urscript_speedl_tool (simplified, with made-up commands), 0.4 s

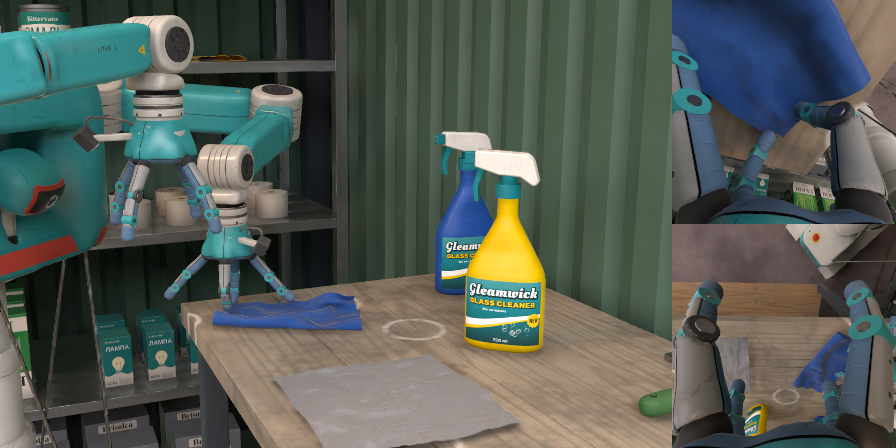R -215 203 994, 0 100 0, 38 0 92, 126, tips 0 -73 123, 72 0 123, 0 72 123, -72 0 123. L -168 381 1224, 0 100 0, -5 0 -100, 28, tips 0 21 123, 94 0 111, 0 -21 123, -96 0 108. Camera 1278, 0 21 98, 100 1 0

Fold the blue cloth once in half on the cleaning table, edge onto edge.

right: speedl(in_tool([0.000, 0.000, 0.000, 0.00, 0.00, 0.00]), a=5)
right: rq_move(0)
right: set_thumb([0.000, 0.000, 0.000])
right: set_index([0.000, 0.000, 0.000])
right: set_middle([0.000, 0.000, 0.000])
right: set_ring([0.000, 0.000, 0.000])
left: speedl(in_tool([-0.001, -0.004, 0.007, 0.00, 0.00, 0.00]), a=5)
left: rq_move(208)
left: set_thumb([0.000, -0.010, 0.000])
left: set_index([0.000, 0.000, 0.003])
left: set_middle([0.000, 0.010, -0.001])
left: set_ring([0.000, 0.000, 0.000])
